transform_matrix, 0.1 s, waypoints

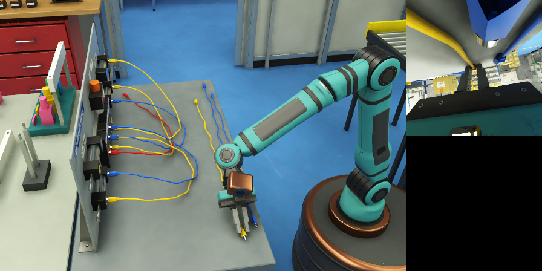R 586 486 866, -26 78 -57, -95 -31 0, 14. Camera 617 1256 1803, 9 -79 -61, -99 -11 0
matrix: 0.178 -0.950 -0.255 0.586 -0.546 -0.311 0.778 0.486 -0.819 0.001 -0.574 0.866; gripper: 0.014

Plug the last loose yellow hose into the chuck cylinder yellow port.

matrix: 0.180 -0.950 -0.255 0.586 -0.545 -0.312 0.778 0.486 -0.819 -0.001 -0.574 0.874; gripper: 0.000
